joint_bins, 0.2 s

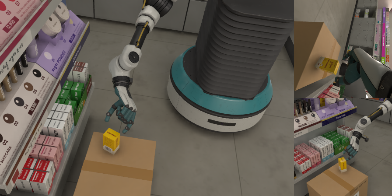R joints 23 41 75 96 -27 -128, 571 -481 336, 68 -38 -63, 48 87 0, 46, tips 16 5 124, 15 88 126, 6 44 74, -10 40 66, -22 39 60. Torso joints 33. Camera 1239 -376 1146, -72 -1 -70, -11 99 10

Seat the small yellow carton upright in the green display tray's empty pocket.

146 123 101 140 115 103 106 128 128 128 128 127 128 128 128 128 128 128 128 128 128 128 128
